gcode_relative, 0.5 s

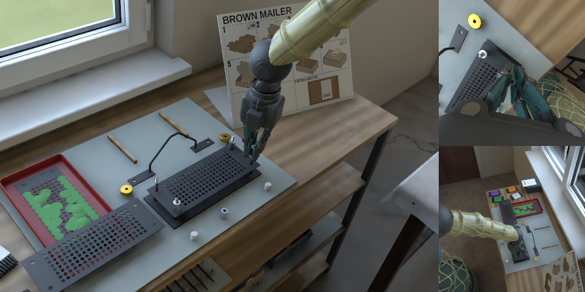R 616 -335 92, 0 0 -100, -99 -14 0, 8. Base. Camera 283 406 798, 37 -65 -66, -82 -57 9

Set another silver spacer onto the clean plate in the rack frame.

G91 G1 X0.7 Y-0.2 Z-11.7 A0.0 B0.0 C0.0 S5.6
